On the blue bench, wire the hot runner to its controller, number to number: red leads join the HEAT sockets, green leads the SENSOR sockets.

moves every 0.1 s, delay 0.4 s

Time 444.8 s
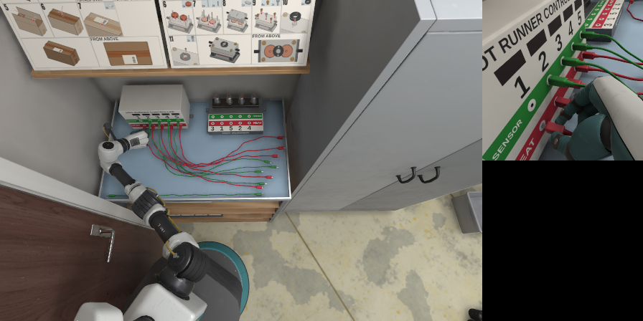C570 R377788393491569571599500513000t514537623i517558625m506545563r490543556l478542551e405754294

R499499505
R499498506
R498498507
R498499507
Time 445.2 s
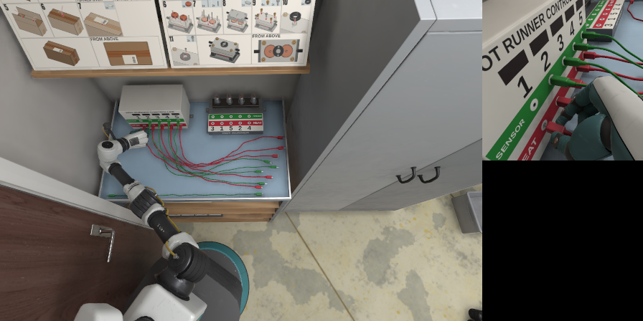C570 R376787393491570571599499513000t514537623i516558624m506545563r490543556l478542551e404752294

hold
hold
hold
R500499500t504516494i503482493
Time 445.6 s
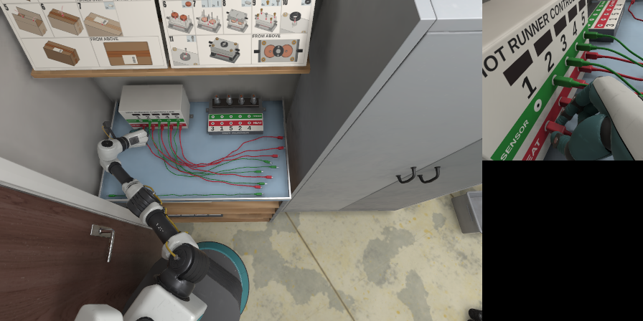C570 R376787395492570571599499512000t514537623i516559625m506545563r490543556l478542551e403748295

R501498497500500500500t500501500i500498500
R501498497t500498500i500502500
R500496497t500497500i500504500
R500493499497497501500
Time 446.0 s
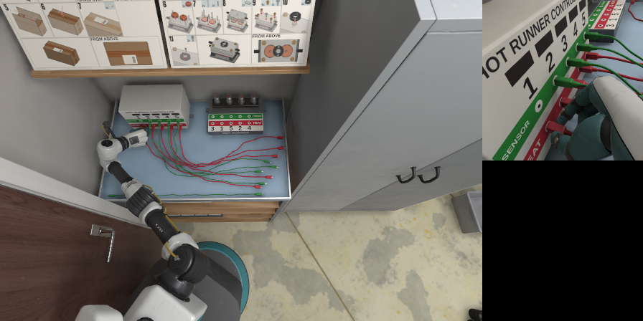C570 R376787395492570571599499512000t514537623i516559625m506545563r490543556l478542551e403747296

R500489500494493502500
R499487499491488503500
R495488494488483504500
R491490485488478505500t500498500i500499500m500500501r500500501l500500501
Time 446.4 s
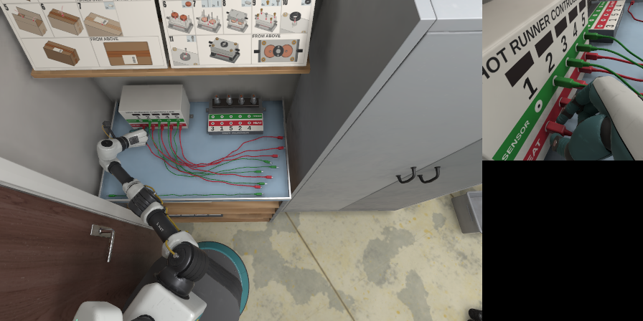C570 R376787395491570571599499512005t514534623i516563625m506545563r490543556l478542551e404750295

R488493476489475505500t500497500i500499500m500500502r500498503l500500502
R486497466490474504500t500497501i499500500m500499507r500498506l501498505
R483498460492473504500m500500505r500499504l501498503
R482501454495472504500t500498501i499501500m500500503r500500503l501498505
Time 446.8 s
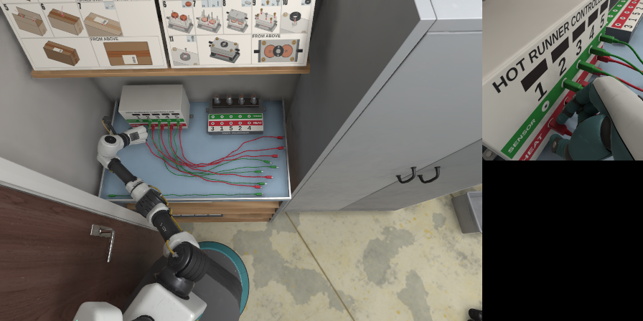C570 R374783393476578557595507530006t515533623i516564625m506545563r490543556l478542551e408756295

R483502451496471504500i500501500m500499504r500500502
R485502450498472504500l501499503
R485502449500472505500m500499504r500500502l500500502
R486504449501472505500r500500502
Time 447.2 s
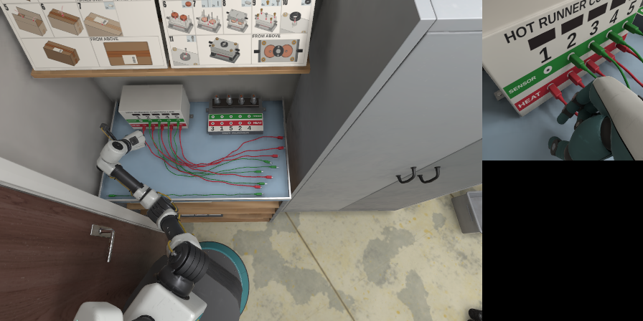C570 R367783379454582534577518561009t514530624i515564625m506544568r490541561l478540555e416768290

R488503449503472504500t501500500m500501502r500500502l500500501
R491503450504472504500r500500502
R493502451506472505500
R496501455507472506500
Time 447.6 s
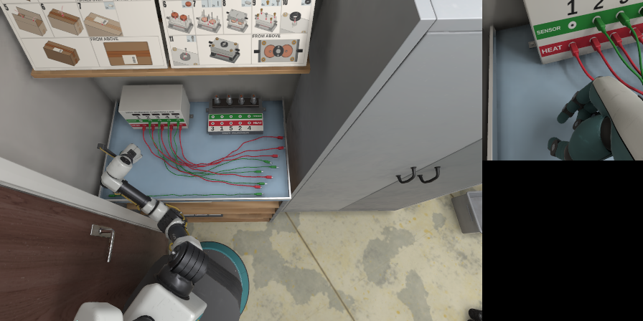C570 R360785358440579511546523586010t514529624i515565625m506542572r490541564l479539559e424780280

R498500457508473506500
R501499462509473506500
R503498467510475506500
R505497476508480505500
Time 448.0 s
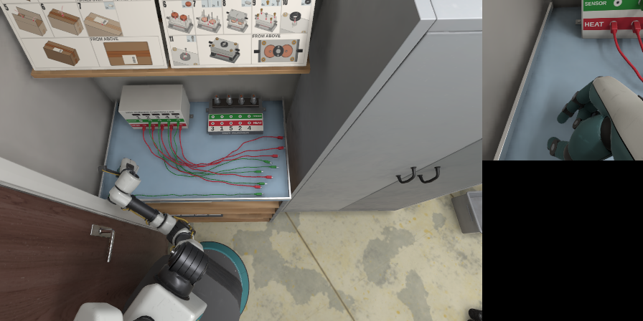C570 R356786337435576492509518598010t515529624i515565625m507543574r490541566l479539559e432788269

R505497485505486504500
R503498493503493502500
hold
hold
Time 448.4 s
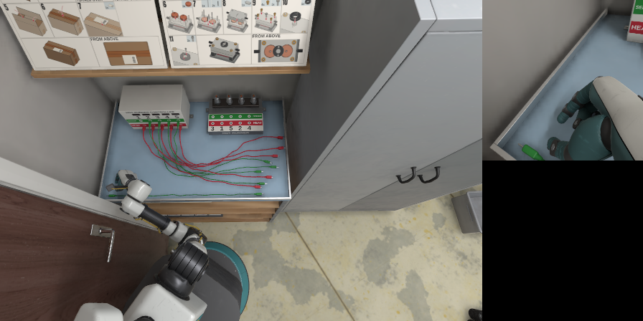C570 R356786322435573478472504596010t515529624i515565625m507543574r490541566l479539559e444793262

hold
hold
hold
R499499500
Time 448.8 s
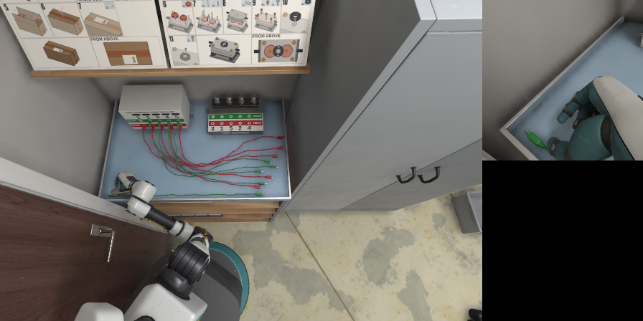C570 R357786320435572475464500593010t515529624i515565625m507543574r490541566l479539559e450793263

hold
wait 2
R491502495
R481506491
R475512488
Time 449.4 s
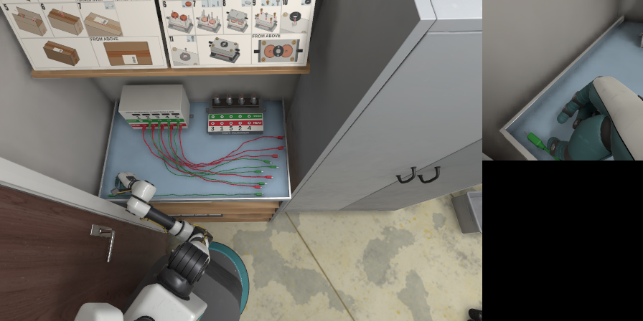C570 R357786320435572475464500593010t515529624i515565625m507543574r490541566l479539559e450793263

R476516488
R483515492
R492510496
R499505499
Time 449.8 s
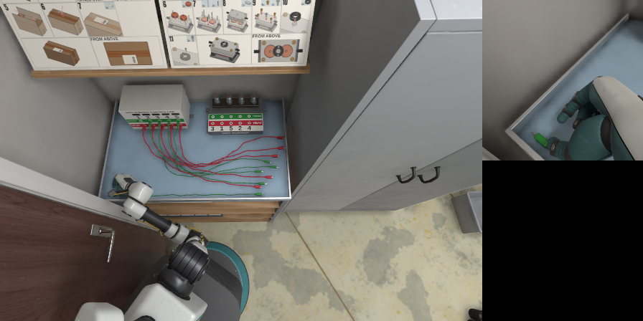C570 R352788318435572475464500593010t515529624i515565625m507543574r490541566l479539559e445794260

R501503500
R500501504
R500499508t499498500
R500498511t498499500
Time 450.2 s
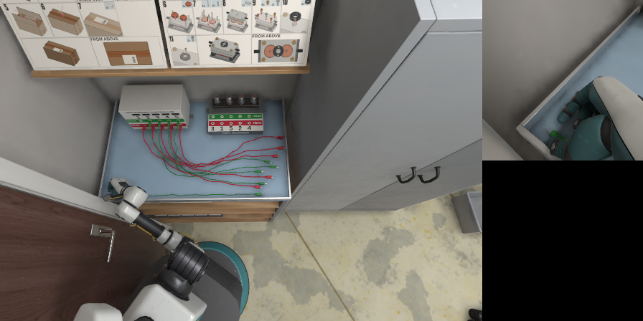C570 R346794316435572475464500593009t516530624i515565625m507543574r490541566l479539559e438793253

R500498511
R500496507t498500500
R502492501t498500500
R513485494t498501500
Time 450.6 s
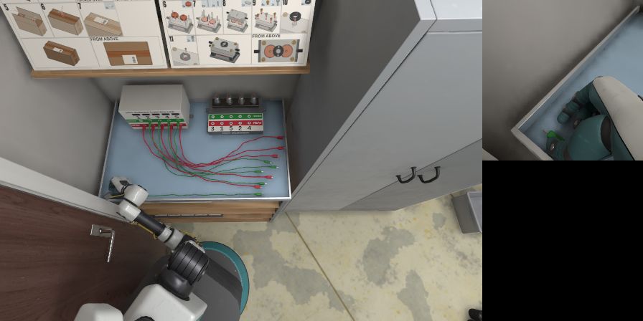C570 R347794318435572475464500593011t516528624i515565625m507543574r490541566l479539559e439793255

R524480489t500501500
R520485490
R509493495
hold
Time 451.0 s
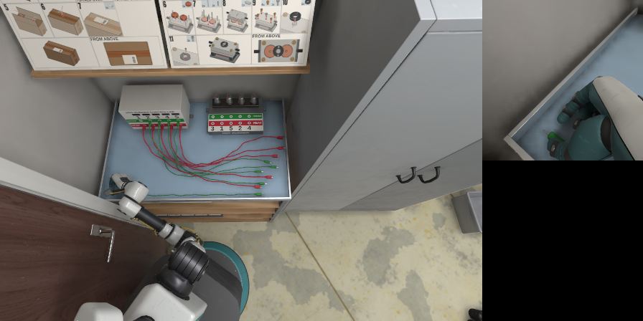C570 R347793321435572475464500593011t514528624i515565625m507543574r490541566l479539559e440793259

hold
hold
R493502499
R487507500
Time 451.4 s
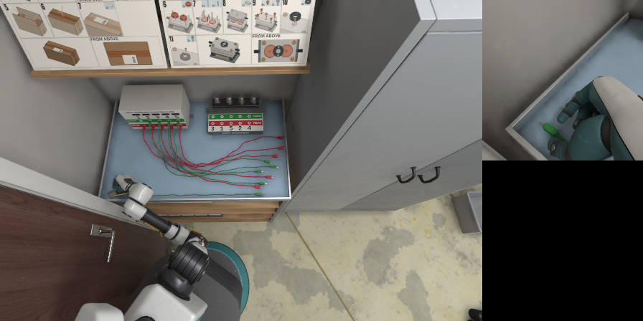C570 R354788318435572475464500593011t514529624i515565625m507543574r490541566l479539559e445794259

R485513500
R488517499
R493515499
R498509499
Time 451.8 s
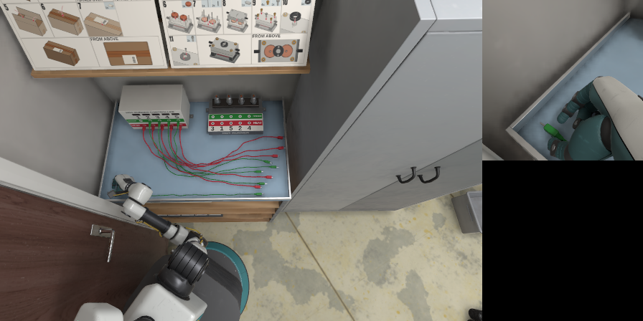C570 R352789318435572475464500593011t514529624i515565625m507543574r490541566l479539559e444794258

hold
hold
hold
R500500499t499504500i500496500
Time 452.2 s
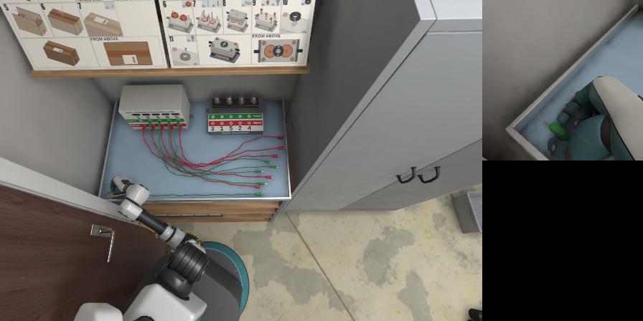C570 R348796318436572475464500593011t515529624i515565625m507543574r490541566l479539559e441794256

R500501499
Rt499505500i500496500
R500498499500500500500t499505500i500496500
R504490500500502500500t499505500i501496500
R510480502500505500500t499505500i501495500
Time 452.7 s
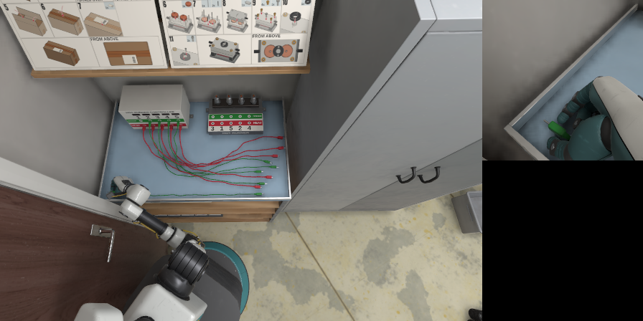C570 R348796318435572475464500593010t516529624i515565625m507543574r490541566l479539559e441794256

R518469508500512501500t500504499i501496499
R525463515499520501500t502514494i502486494m500500498r500500498l500500498
R527465522499526501500t503524489i504477489m500500497r500500497
R526470527499528501500t504527488i505474488m500500497l501500497
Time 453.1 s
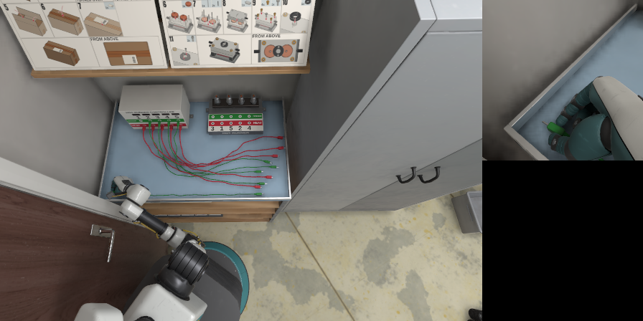C570 R349795319435572475465500594002t515535625i516560626m507543574r490541566l479539559e442794256

R524478530498529501500i505475488m500500497r500500497
R522481532498529501500m500500497r500500497l501501497
R520485534499529501500m500500497
R518487534499529501500m500500497r500500497l500500498
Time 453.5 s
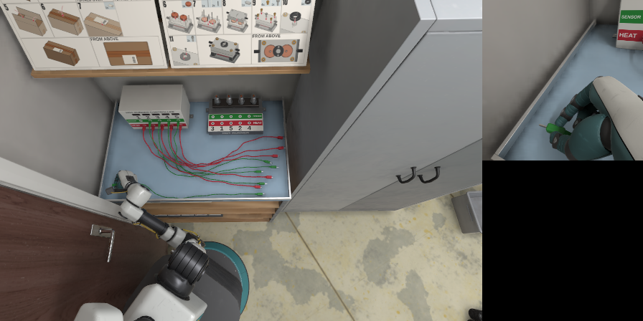C570 R357782325430571491489501599000t515537624i516558625m507544572r490541564l479539558e441793257

R517490535499529501500m500500497l500500498
R516491536499529500500m500500497r500501497l500500498
R514493537499529500500
R512495538498529501500m500500497l500501498
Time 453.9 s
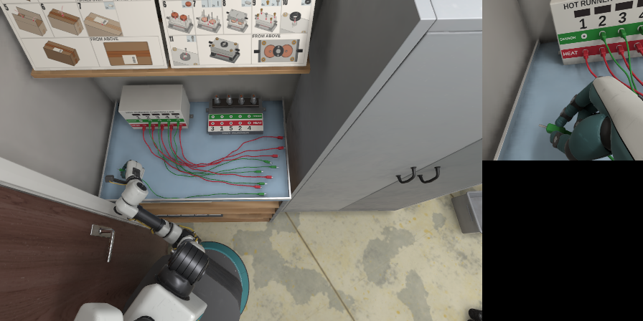C570 R367775339430569518528504596000t515537624i516557625m507544569r490541561l479540555e437792261

R510498539498529501500m500501498r499501498
R509499540499529501500
R506501540499529501500
R503502539499527501500
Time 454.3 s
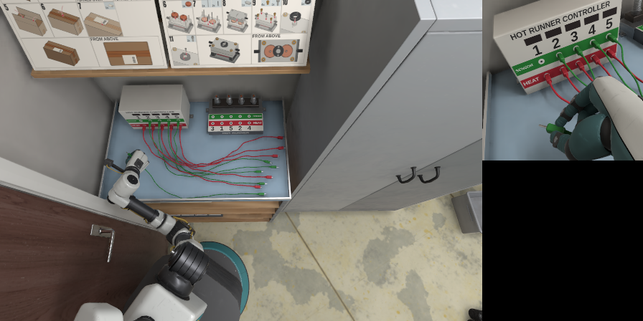C570 R374772355442569543564506577000t515537624i516557625m507544565r491541558l479540553e430787270

R498504536499524501500
R495505531499520500500
R494505522499513500500
R495504513500506500500
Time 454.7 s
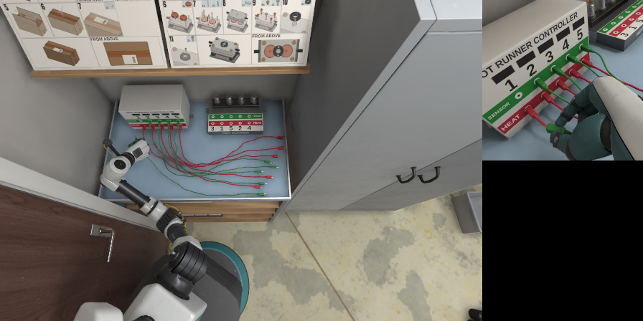C570 R378772373462570561589509546000t515537624i516557625m507545563r490542556l478541551e422777282

R498502505
hold
R500498498
Rt506526488m500500499r500501500l500501500
